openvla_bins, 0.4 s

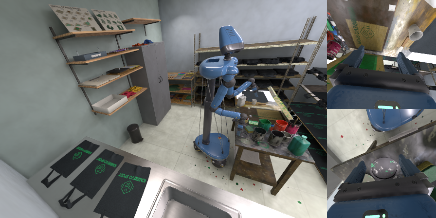R 906 273 1416, 13 84 52, 62 -48 62, 94. L 1313 -202 1674, 50 82 27, 45 -52 73, 94. Base. Camera 1116, -13 -84 -52

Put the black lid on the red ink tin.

135 140 131 128 128 128 255 128 128 128 128 128 128 254 128 128 128
